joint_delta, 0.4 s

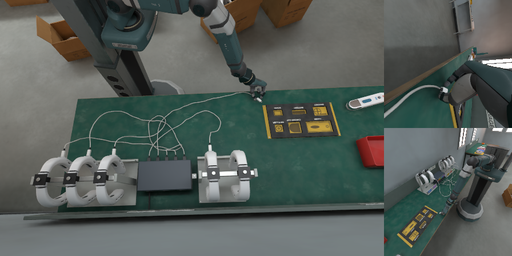R joints 9 75 80 -23 -46, 720 -118 11, 24 -48 -84, 90 45 0, 10, tips 16 29 124, 16 64 125, 7 45 62. Torso joints 716. Base. Camera 472 -680 989, -8 32 -94, 99 16 -3

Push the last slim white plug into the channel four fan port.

R493516534378382501t500501500i499502500m500500500 B500500500
